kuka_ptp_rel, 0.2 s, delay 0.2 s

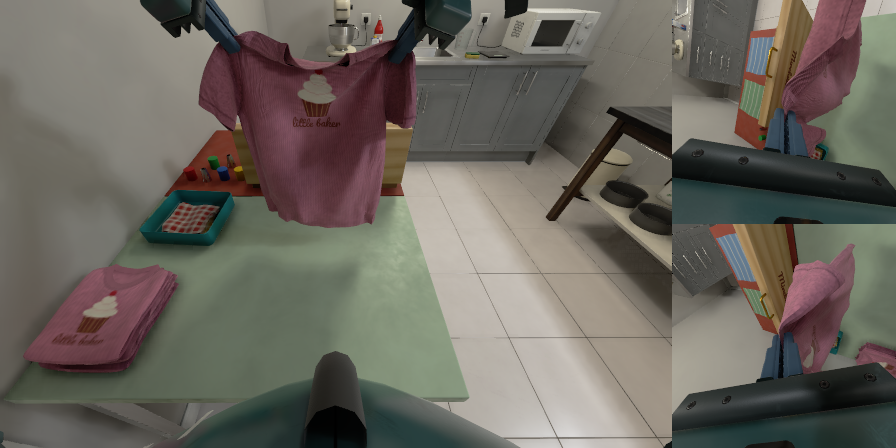R joints 120 32 -92 81 -82 68 -43, 599 -98 1266, 58 33 -74, -79 3 -61, 3. L joints 114 39 -81 83 90 -77 -48, 596 161 1280, 62 -27 -74, -77 -1 -64, 3. Torso joints 414. Base. Head 0 43. Camera 112 0 1347, 73 0 -68, 0 -100 0

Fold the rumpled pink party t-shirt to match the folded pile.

R: PTP_REL {A1 0.43, A2 -0.70, A3 -0.18, A4 -0.64, A5 -0.41, A6 0.59, A7 -0.35}
R: GRIP(3.4)
L: PTP_REL {A1 0.04, A2 -0.41, A3 -0.16, A4 -0.90, A5 0.33, A6 -0.11, A7 -0.73}
L: GRIP(3.0)
